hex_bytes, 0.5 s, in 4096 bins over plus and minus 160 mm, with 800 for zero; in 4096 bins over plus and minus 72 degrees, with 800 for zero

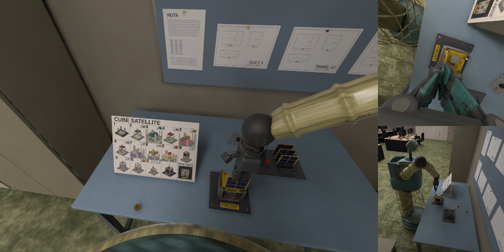R 182 522 296, 0 100 0, 14 0 99, 2. Base. Camera 749, 0 68 73, 100 0 0

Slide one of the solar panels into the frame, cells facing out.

7D88068DC80E85A800FFC800800800
